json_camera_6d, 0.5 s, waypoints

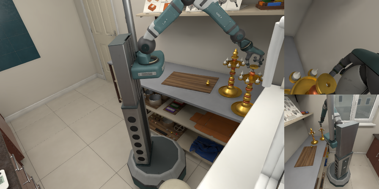R 686 -178 1047, 20 81 55, 96 -6 -26, 27, tips 15 19 124, 15 76 126, 7 44 63. Base. Camera 865, -15 -83 -53
{"arm": {"position": [0.686, -0.178, 1.047], "rotation": [0.177, -0.583, 0.793, 0.964, -0.059, -0.259], "gripper": 0.027, "thumb": [0.015, 0.019, 0.124], "index": [0.015, 0.076, 0.126], "middle": [0.007, 0.044, 0.063]}, "base": [0.000, 0.000, 0.000]}

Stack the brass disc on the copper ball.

{"arm": {"position": [0.687, -0.169, 1.054], "rotation": [0.178, -0.583, 0.793, 0.963, -0.061, -0.261], "gripper": 0.012, "thumb": [0.016, 0.028, 0.122], "index": [0.016, 0.068, 0.125], "middle": [0.007, 0.044, 0.063]}, "base": [0.000, 0.000, 0.000]}
